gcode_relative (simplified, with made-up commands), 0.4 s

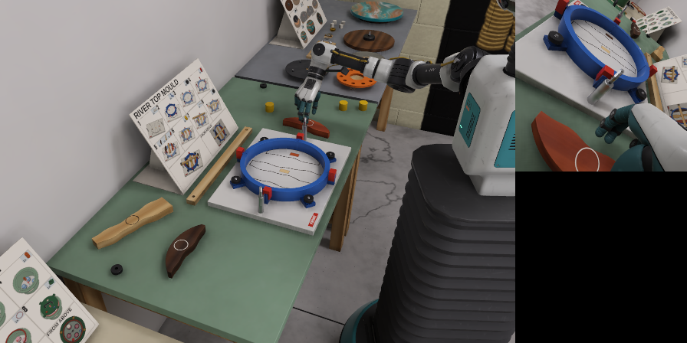R 416 -544 56, 0 1 -100, 50 87 1, 59, tips 15 11 124, 24 85 125, 6 85 125, -10 40 66, -22 40 60. Base. Camera 531 975 970, 4 -79 -61, -100 -5 -1

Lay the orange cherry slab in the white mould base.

G91 G1 X-0.1 Y-0.6 Z-5.4 A0.0 B0.0 C0.0 S59.4
